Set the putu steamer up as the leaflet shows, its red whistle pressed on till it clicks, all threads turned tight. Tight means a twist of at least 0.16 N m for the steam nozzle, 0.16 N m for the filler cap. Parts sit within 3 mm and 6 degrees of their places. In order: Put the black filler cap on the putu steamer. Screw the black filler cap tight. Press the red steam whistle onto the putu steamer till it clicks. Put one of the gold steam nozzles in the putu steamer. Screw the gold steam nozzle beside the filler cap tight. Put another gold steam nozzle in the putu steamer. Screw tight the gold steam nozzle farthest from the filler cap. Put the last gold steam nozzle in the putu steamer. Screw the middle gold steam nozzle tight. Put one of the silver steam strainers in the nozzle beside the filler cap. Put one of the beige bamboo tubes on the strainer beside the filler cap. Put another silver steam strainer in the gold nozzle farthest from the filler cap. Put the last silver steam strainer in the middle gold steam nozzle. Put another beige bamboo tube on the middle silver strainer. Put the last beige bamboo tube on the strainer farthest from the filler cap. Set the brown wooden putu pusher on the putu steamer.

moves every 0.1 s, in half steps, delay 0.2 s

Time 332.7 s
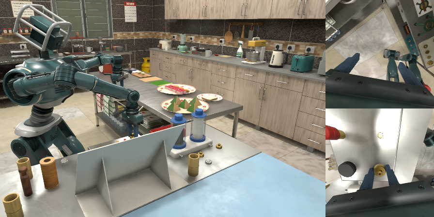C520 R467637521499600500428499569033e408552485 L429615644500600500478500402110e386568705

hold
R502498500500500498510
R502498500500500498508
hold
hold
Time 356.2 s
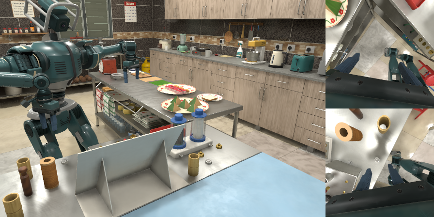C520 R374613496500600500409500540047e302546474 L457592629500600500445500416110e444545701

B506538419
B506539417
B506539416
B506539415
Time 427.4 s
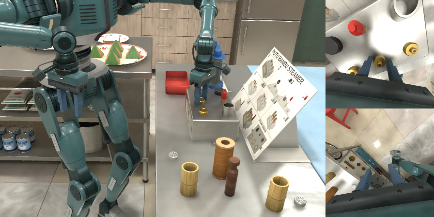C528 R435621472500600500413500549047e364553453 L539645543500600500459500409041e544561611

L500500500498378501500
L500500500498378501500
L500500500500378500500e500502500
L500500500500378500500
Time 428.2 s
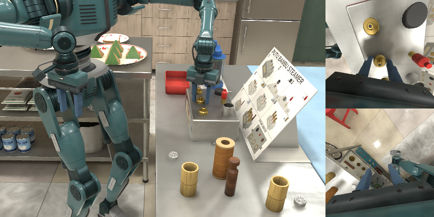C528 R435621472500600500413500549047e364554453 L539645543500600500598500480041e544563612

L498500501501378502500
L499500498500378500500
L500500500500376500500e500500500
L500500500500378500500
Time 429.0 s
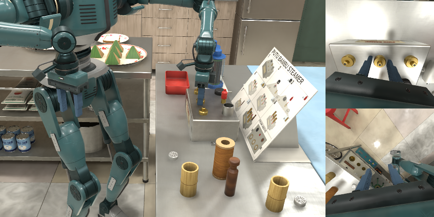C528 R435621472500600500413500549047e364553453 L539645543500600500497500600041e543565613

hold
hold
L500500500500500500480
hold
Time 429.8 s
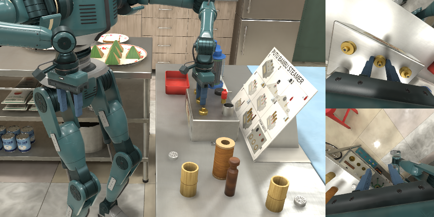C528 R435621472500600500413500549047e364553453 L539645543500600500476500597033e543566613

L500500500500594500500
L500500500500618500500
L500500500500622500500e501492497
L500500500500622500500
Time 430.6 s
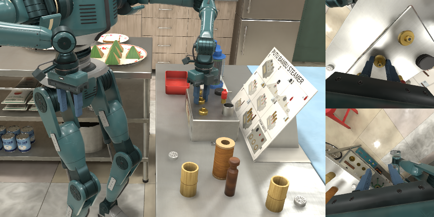C528 R435621472500600500413500549047e364553453 L539645543500600500595500533033e544564612

L500500500499622498500
L500500500499622498500
L500500500500622500500e501490497
L502498499499622498500
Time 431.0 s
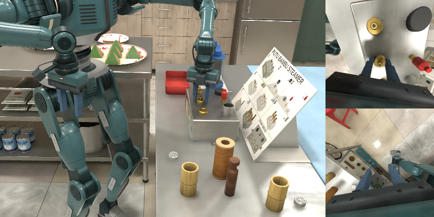C528 R435621472500600500413500549047e364554453 L539646543500600500585500447033e544563612

L502498499499622498500
L502498499499622498500
L502498499499622498500
L502498499499622498500e501488497
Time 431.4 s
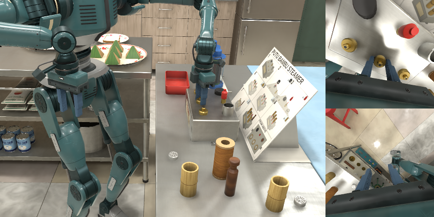C528 R435621472500600500413500549047e364554453 L539646543500600500511500401033e544562612

L502498499499622498500
L502498499499622498500
L502498499499624498500
L500500500500624500500
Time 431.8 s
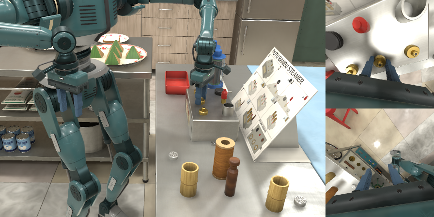C528 R435621472500600500413500549047e364554453 L539646543500600500430500429033e544560611

L498500501500616500500
L500500500500574500500
L501500502502530499500
hold
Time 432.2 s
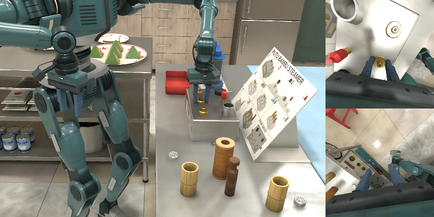C528 R435621472500600500413500549047e364554453 L539646543500600500400500495032e544560611

hold
L500500500500502500515
hold
hold
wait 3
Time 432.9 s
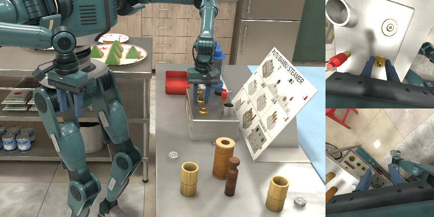C528 R435621472500600500413500549047e364554453 L539645543500600500400500498038e544560611

L500496500500500500500e500494500
L500482500500486500500e501482502
L502464503500468500511
L514442522501444502500
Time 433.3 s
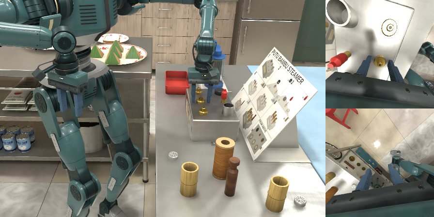C528 R435621472500600500413500549047e364554453 L539644543500600500400500495047e544559611

L531424544501422502500
L547420565504408502500
L558422579505402504500
L564432589503398505500
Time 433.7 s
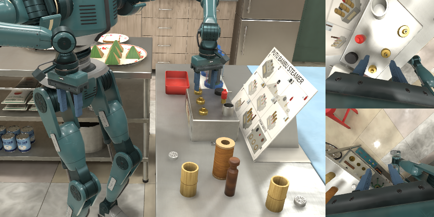C528 R435621472500600500413500549047e364554453 L545629551499600501416500445058e543552622

L566444596503398505500e478482585
L572462601504398507500e476490577
L575482602502400506500e474502571
L577496605502400506500e472508568
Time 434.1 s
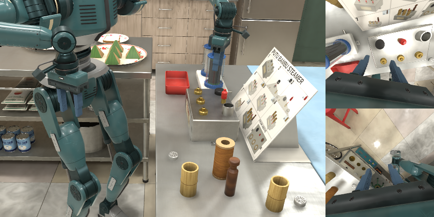C528 R435621472500600500413500549047e364554453 L559617571494600501477499403058e539549640

L577498605499400506500
L577500605499400506500
L576504603499402506500
L575520599498398504500
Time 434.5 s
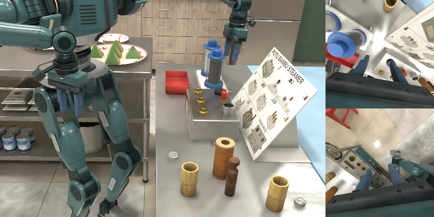C528 R435621472500600500413500549047e364554453 L576617593491599494549499413058e533551653

L573542591497394502500
L562572579496396500500
L554594565496398500500
L549608559494400499500e507522493
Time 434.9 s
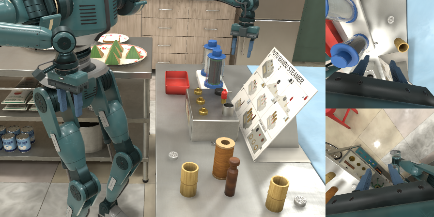C528 R435621472500600500413500549047e364554453 L591625613496599487596500472058e530555658

L547610555494402499500e510522482
L546606554495404496500e514530477
L541600550497412495500e517536470
L530574536498436497500
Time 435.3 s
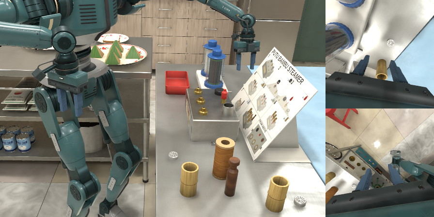C528 R435621472500600500413500549047e364554453 L601648625507598484590501544058e532561655

L518548521498460497500
L510524508499480498500
hold
hold
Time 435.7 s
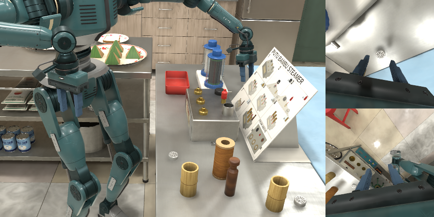C528 R435621472500600500413500549047e364554453 L605659631514598486569500572058e535566650

hold
L499518498
L499536498
L499542498
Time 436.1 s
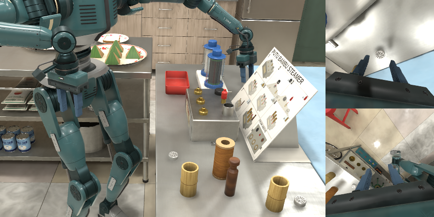C528 R435621472500600500413500549047e364554453 L605660631514598486569500572058e535567650

L499536498
L499522498
L500508500
hold
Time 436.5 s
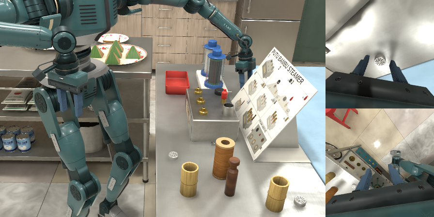C528 R435621472500600500413500549047e364554453 L605668631514598486569500572058e536572646

L500500500500500500460
hold
hold
hold
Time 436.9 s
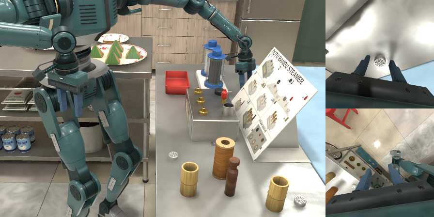C528 R435621472500600500413500549047e364554453 L605668631514598486569500572046e536572646

hold
hold
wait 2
L500482500
L498464494
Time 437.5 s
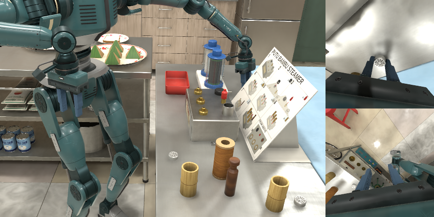C528 R435621472500600500413500549047e364554453 L605668631514598486569500572031e536572646

L486442474
L474430448
L460426426
L454430413
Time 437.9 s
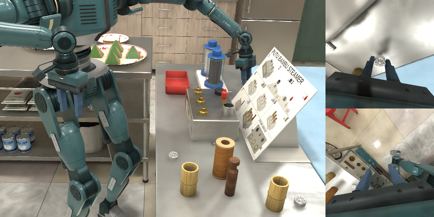C528 R435621472500600500413500549047e364554453 L603659627514598486569500572031e534564652

L452432407
L450432406
L442438409
L432448413
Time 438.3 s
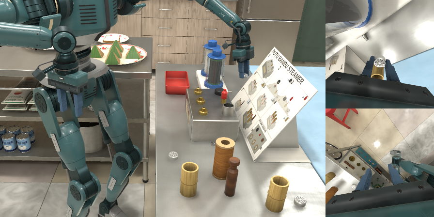C528 R435621472500600500413500549047e364554453 L593644608514598487570500572031e531557657

L414466422
L399482432
L390494440
L388500444
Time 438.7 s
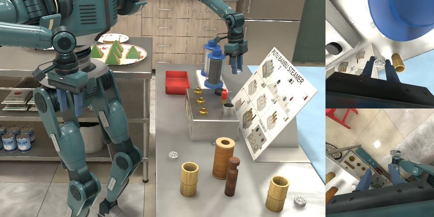C528 R435621472500600500413500549047e364554453 L577634591515598487569499572031e531555658

L386502445
L386502445
L393502448e522494460
L403500453e525490453
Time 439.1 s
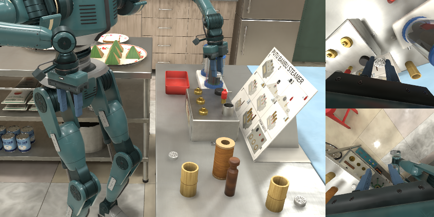C528 R435621472500600500413500549047e364554453 L553634579515598486570500572031e532555655

L427500464e521492458
L452500476
L477502491
L493500497
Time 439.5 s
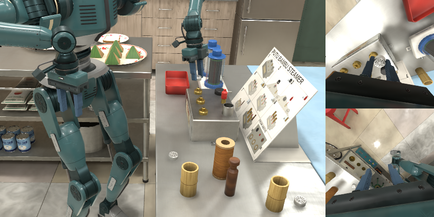C528 R435621472500600500413500549047e364554453 L535634570514598486569500572031e537554647

hold
hold
L511506488
L523512476
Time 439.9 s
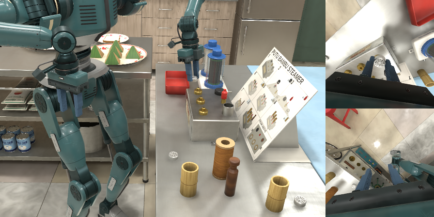C528 R435621472500600500413500549047e364554453 L533634569514598486569500572031e537554646

L525518472
L521520477
L513522487
L504522495
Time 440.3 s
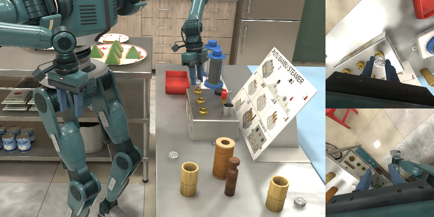C528 R435621472500600500413500549047e364554453 L538637564514598487569500572031e539554640

L500524500
L500522500
L500514500
hold
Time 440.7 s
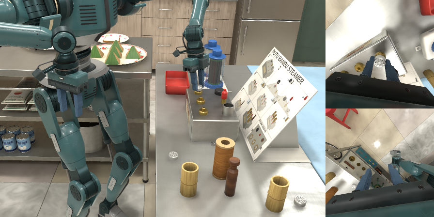C528 R435621472500600500413500549047e364554453 L538642564514598486569500572031e540556638

hold
L498508501500500500515
hold
hold
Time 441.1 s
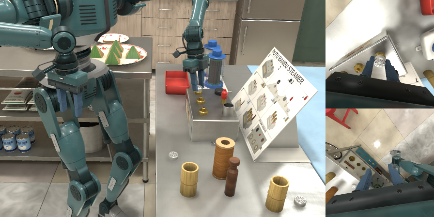C528 R435621472500600500413500549047e364554453 L538642564514598487569500572035e540557638

hold
L500496500
L502482499
L502460499500502500527
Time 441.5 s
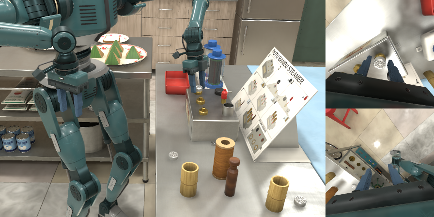C528 R435621472500600500413500549047e364554453 L538643564514598486569500572046e540557638

L504426502496506498500e488472529
L514406510493512493500e479466552
L544426539491516489500e462484579
L575460569489520490500
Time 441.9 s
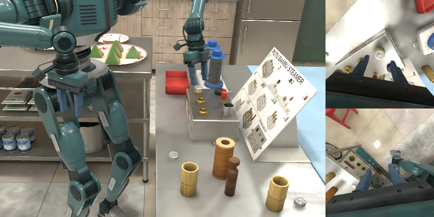C528 R435621472500600500413500549047e364554453 L540629564516597483573500569068e538552645

L591486587487520491500
L596496591487520491500
L596500591489520490500
L598502587489520490500
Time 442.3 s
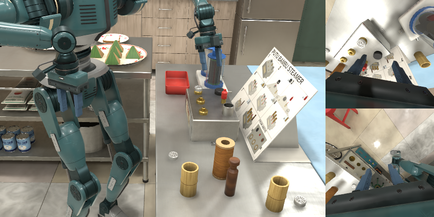C528 R435621472500600500413500549047e364554453 L557623581519594472582501558073e524556666

L605512571487522491500
L610524553487522491500
L615538528487520491500
L616548511487520491500
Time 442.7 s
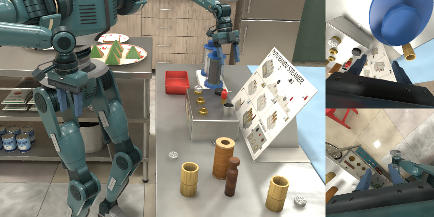C528 R435621472500600500413500549047e364554453 L579626596519590460590501544073e519558671

L612552500488520493500e565502420
L600548497488518493500e563516412
L576536496490512495500
L552526495493508497500
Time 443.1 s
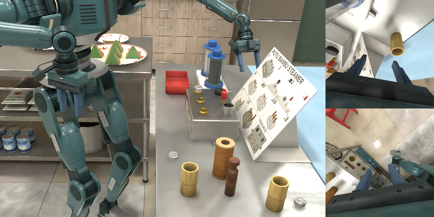C528 R435621472500600500413500549047e364554453 L603636598517584449595500532073e532559656

L526514495
L508506497499504498500
hold
hold
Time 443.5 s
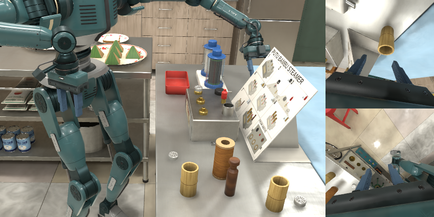C528 R435621472500600500413500549047e364554453 L610639597516582446596500528073e536564648

L499502498
hold
hold
L499502498
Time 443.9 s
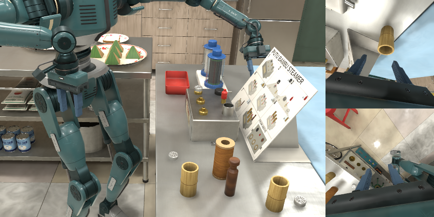C528 R435621472500600500413500549047e364554453 L610640597516582445596500527073e536564648

hold
hold
hold
L507512503
L513526506
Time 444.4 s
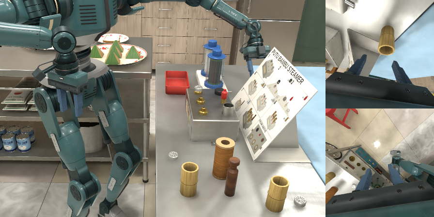C528 R435621472500600500413500549047e364554453 L610640597516582446596500527073e536564648

L513550506
L509562504
L504556502
L501538502
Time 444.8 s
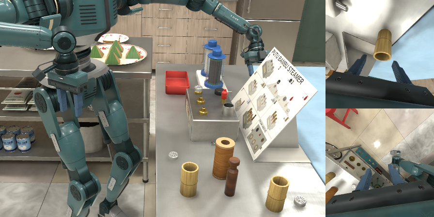C528 R435621472500600500413500549047e364554453 L612649598515582445596500527073e538571641

L500518500
hold
hold
L500500500500498500460
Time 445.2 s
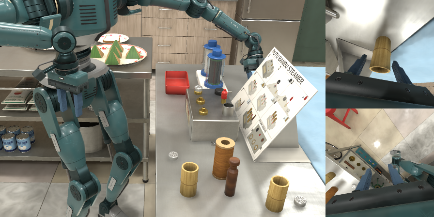C528 R435621472500600500413500549047e364554453 L612654598516582445596500527073e538574639

hold
hold
hold
hold
hold
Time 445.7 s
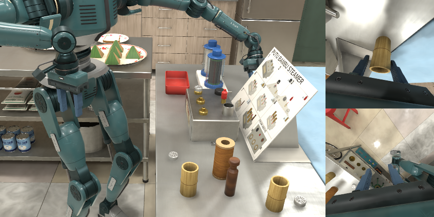C528 R435621472500600500413500549047e364554453 L612654598516582446596500528049e538574639

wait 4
L501498502
hold
hold
L500500500
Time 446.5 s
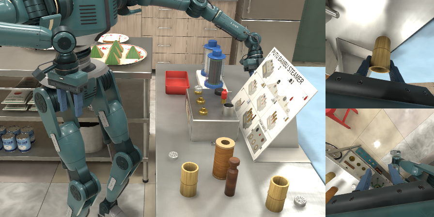C528 R435621472500600500413500549047e364554453 L613654598516582446596500528047e538574639

hold
L500498500
L500482500
L500460500500504500500
L498426501500514500500
L494398499500526500500
L494378499500536500500
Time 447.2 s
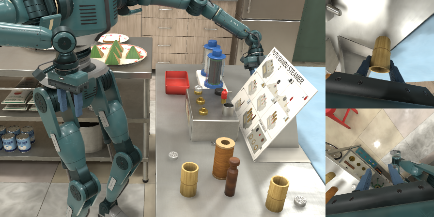C528 R435621472500600500413500549047e364554453 L613648598515582445597500526047e538569642

L493372497501544502500
L489368498501550502500
L480374494500552500500
L449396480500554500500e502450489
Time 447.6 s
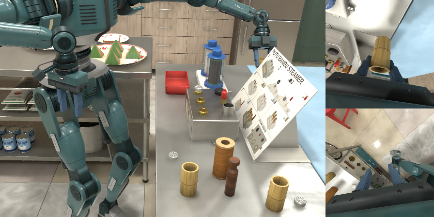C528 R435621472500600500413500549047e364554453 L611622598499583444600500499047e540560639

L416424466500558500500e489454528
L393462459500554500500e480466553
L383486454498550501500e478482555
L376498451499548503500e478498547
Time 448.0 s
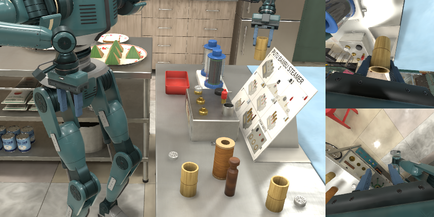C528 R435621472500600500413500549047e364554453 L599603593478583449592499460047e538551643

L375500449499548503500e484500531
L374508455501548502500e486502526
L372516463500550500500e492504517
L377536486498550501500e492508517
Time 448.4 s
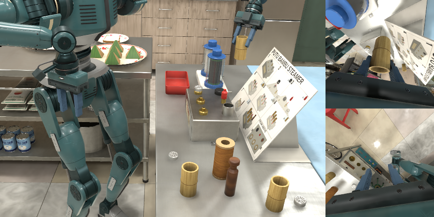C528 R435621472500600500413500549047e364554453 L573603584461583460572500431047e534551651

L382558509499550503500e488512522
L387572525499550503500
L395578532501548502500
L400576533500546500500
